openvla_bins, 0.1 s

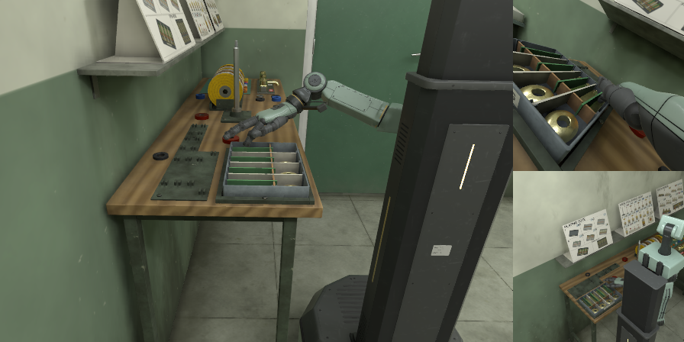R 25 -63 1085, -24 94 25, -91 -13 -40, 13, tips 69 124 88, 34 129 147, 6 184 122, -23 174 117. Base. Camera 407, 2 -90 -43

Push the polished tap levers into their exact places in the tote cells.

129 127 131 128 128 128 2 128 128 128 128 128 128 128 128 128 128 128 128 128 128 128
